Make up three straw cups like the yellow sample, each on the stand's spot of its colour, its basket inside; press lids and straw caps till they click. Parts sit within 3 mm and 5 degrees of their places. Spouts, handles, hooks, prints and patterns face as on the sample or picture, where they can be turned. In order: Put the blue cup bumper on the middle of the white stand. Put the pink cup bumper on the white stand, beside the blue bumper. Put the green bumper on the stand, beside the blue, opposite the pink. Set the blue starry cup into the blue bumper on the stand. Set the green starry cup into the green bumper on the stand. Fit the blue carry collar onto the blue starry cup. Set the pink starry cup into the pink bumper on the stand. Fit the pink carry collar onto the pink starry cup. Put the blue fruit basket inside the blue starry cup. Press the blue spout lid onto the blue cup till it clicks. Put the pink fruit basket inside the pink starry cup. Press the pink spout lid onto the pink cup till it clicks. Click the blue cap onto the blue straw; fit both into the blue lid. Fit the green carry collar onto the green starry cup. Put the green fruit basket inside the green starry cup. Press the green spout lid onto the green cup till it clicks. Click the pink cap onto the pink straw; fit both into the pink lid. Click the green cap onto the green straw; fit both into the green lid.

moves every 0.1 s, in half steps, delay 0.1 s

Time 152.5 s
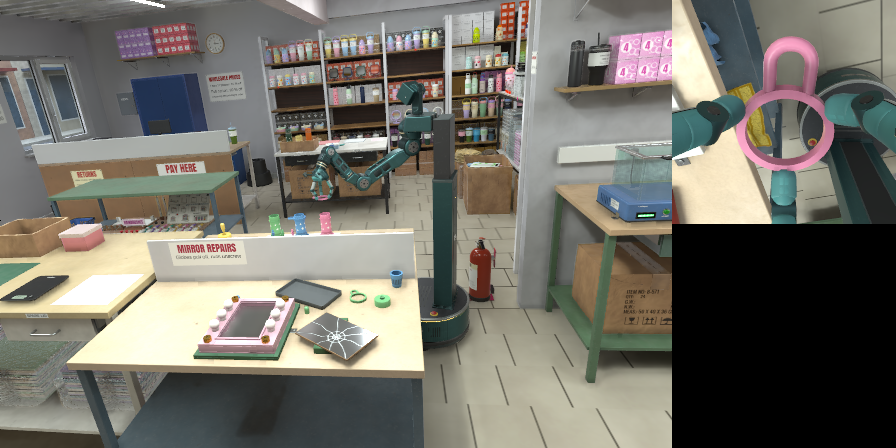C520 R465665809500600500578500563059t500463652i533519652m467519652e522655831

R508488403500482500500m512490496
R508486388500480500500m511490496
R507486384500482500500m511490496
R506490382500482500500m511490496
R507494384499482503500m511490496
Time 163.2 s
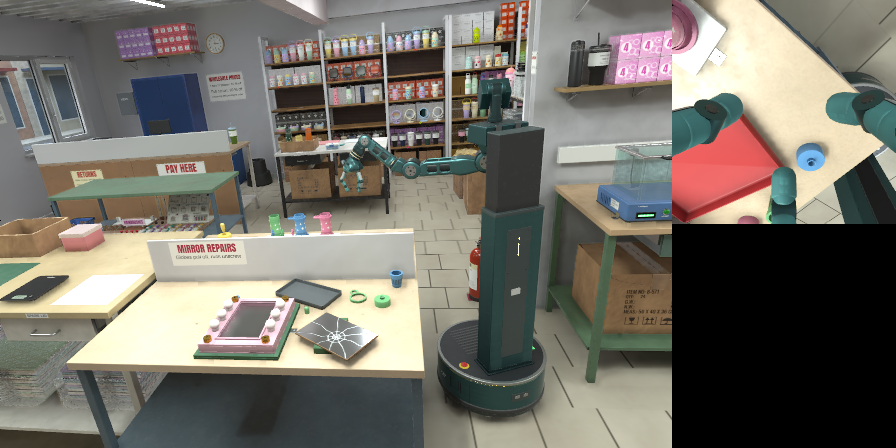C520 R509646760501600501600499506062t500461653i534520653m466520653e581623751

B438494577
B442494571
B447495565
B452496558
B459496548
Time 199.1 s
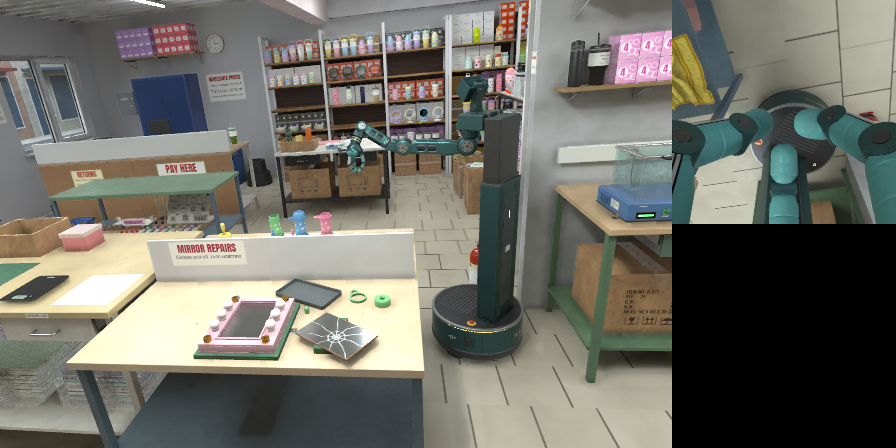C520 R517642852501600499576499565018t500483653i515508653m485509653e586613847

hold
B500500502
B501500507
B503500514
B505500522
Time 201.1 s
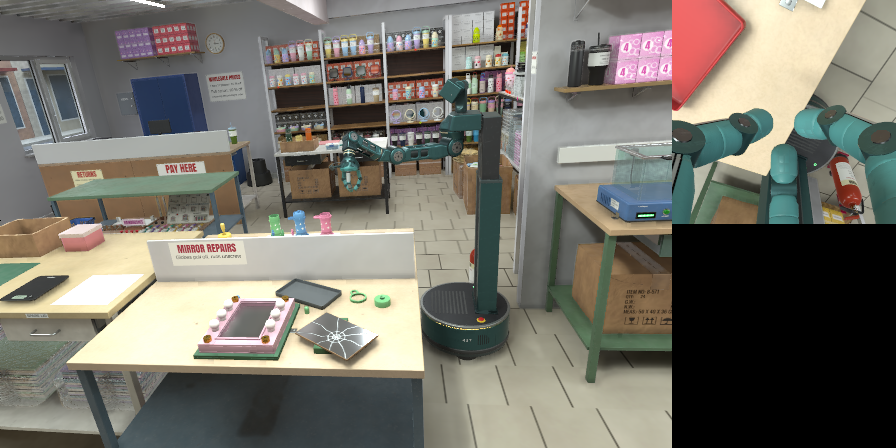C520 R507642751501600500521499598018t500483653i515508653m485509653e565613790

B518502586
B518502585
B518502584
B517502582
B516502578
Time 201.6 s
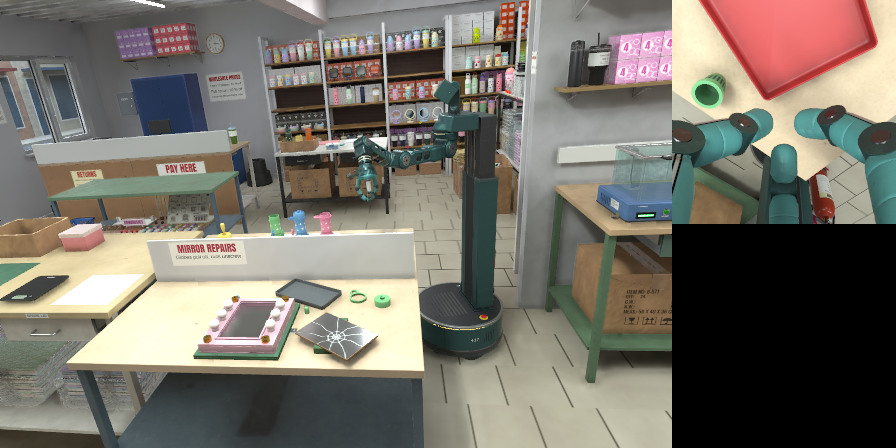C520 R526642706501600501490499600018t500483653i515508653m485509653e569613760

B515502575
B514502571
B513502565
B513502561
R498498501 B512502556
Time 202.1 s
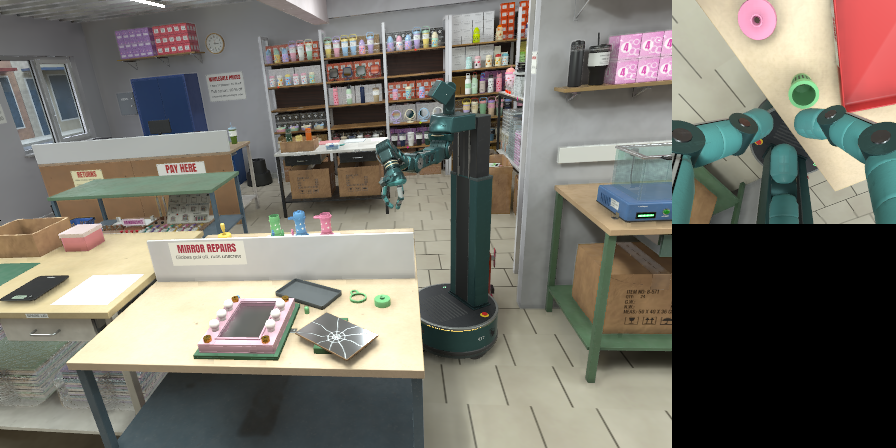C520 R552642673501600501464499593018t500483653i515508653m485509653e580613737

B510502549
R499500503 B508501543
B507501537
R499498503 B506501531
B504501524
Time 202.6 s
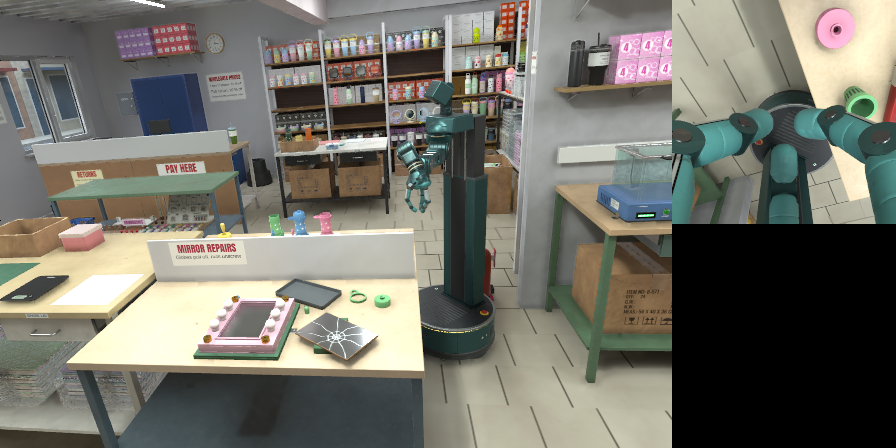C520 R573642656501600501448499586018t500483653i515508653m485509653e589614724

B502501516
R497500503 B501501509
hold
hold
R500500500
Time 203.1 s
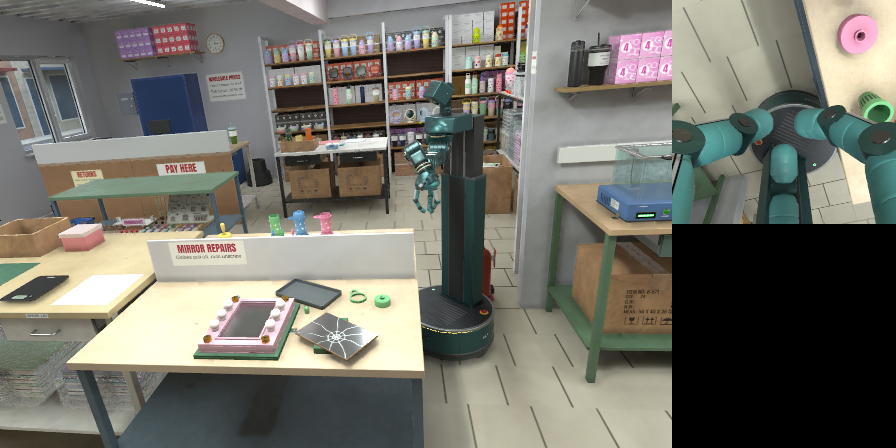C520 R579642653501600501444499583018t500483653i515508653m485509653e592613721

hold
hold
hold
hold
hold
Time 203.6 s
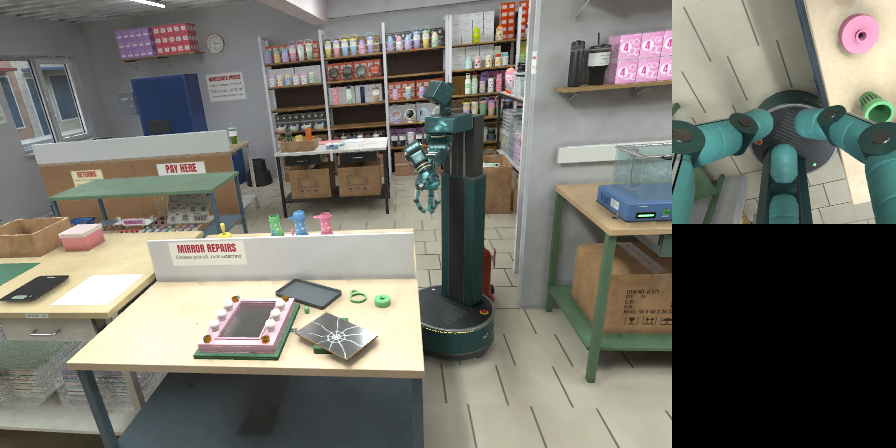C520 R579642653501600501444499583018t500483653i515508653m485509653e592613721

R501510497501490508500
R502522495502480516500
R508536493504464528500
R509544490505452536500
R509548486509442539500
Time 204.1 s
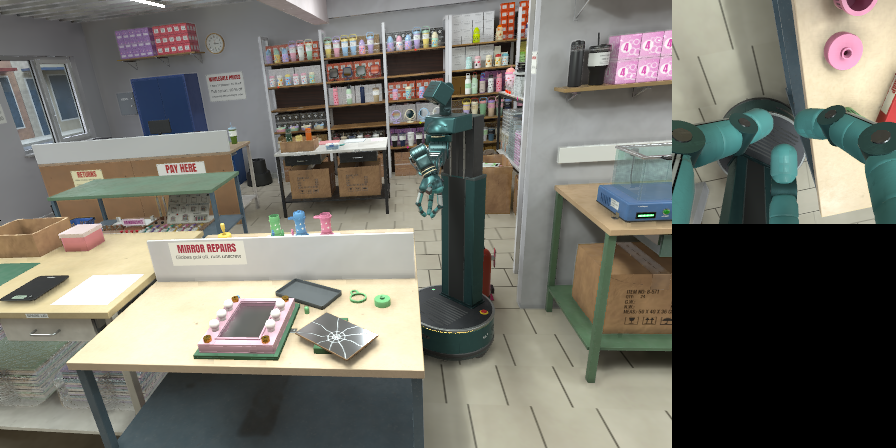C520 R580648651486599502431488571018t500483653i515508653m485509653e595615720

R509546484509436539500
R509542484510432537500
R505542485511432534500
R503538486512432532500
R503540486513430529500
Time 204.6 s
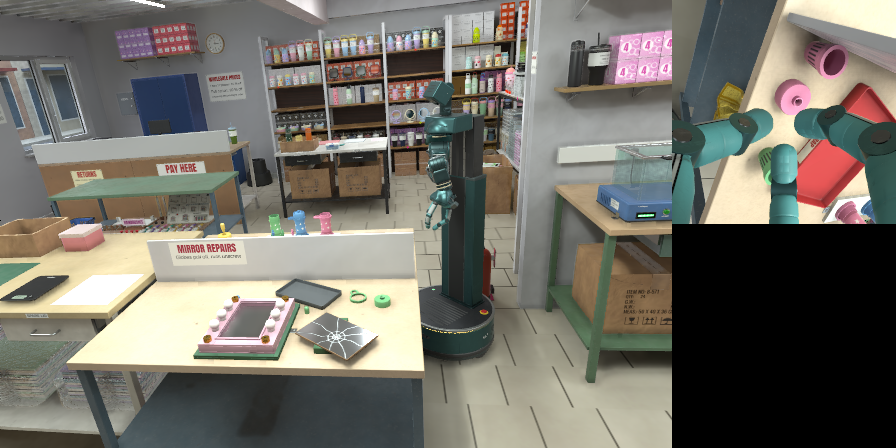C520 R581659647455589492412457520018t500483653i515508653m485509653e605619717

R503538486514428525500
R504538488516428520500
R502538489515428518500
R502538489515426516500
R501538487516426515500
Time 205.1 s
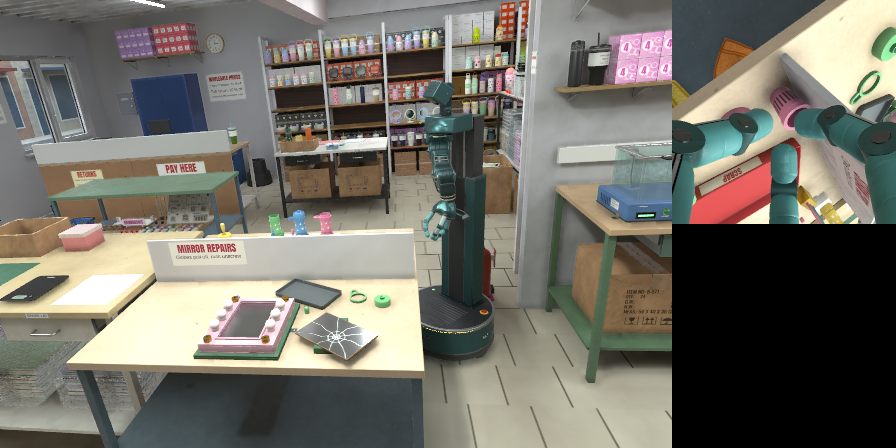C520 R581669643450581471429442460018t500483653i515508653m485509653e609624717

R499534487514426514500
R498532490513426512500
R496532495515426511500
R496528500517426511500
R495528504517426511500
